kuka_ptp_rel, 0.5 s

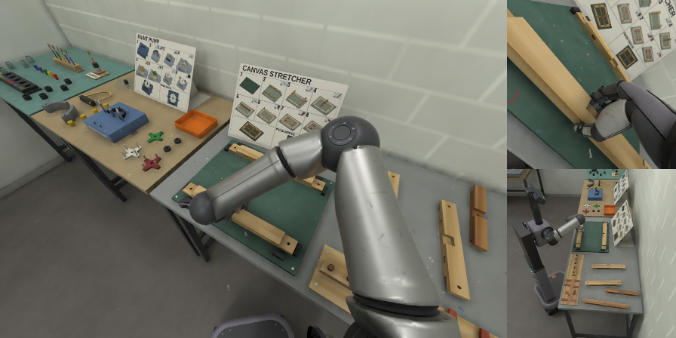R joints 111 11 56 113 -106 -83 141, 433 5 34, -2 0 -100, 78 -63 -2, 34, tips 12 16 104, 18 62 105, 4 62 105, -10 63 102. Torso joints 774. Base. Head -8 49. Camera 128 -12 586, 65 -9 -76, -14 -99 0

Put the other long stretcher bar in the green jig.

PTP_REL {A1 -2.03, A2 -0.90, A3 -0.19, A4 -0.55, A5 -1.43, A6 -0.31, A7 1.29}
GRIP(18.6)
SET_thumb({thumb_x 1.0, thumb_y -0.1, thumb_z -1.0})
